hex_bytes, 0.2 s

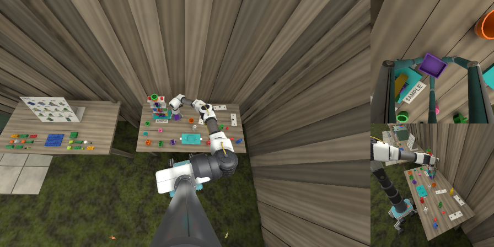R -97 1254 560, 0 100 0, 14 0 -99, 58, tips 0 -35 198, 31 18 199, -31 18 199. Base. Camera 1308, 0 93 36, 100 0 0

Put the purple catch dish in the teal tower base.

8418857AB7FB80071DC02800800800800800800800800800800800800
